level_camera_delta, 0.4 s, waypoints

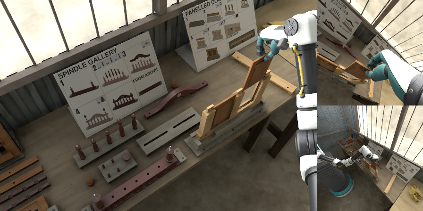R 346 671 672, 2 100 3, -57 -1 82, 2, tips 15 37 125, 23 54 126, 6 54 125, -10 43 56, -22 42 51. Base. Camera 1051, 0 82 58, 100 0 0

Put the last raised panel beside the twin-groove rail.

R500507499500500500498t501513495i498493498m500496498r500500500l501499501 B500500500
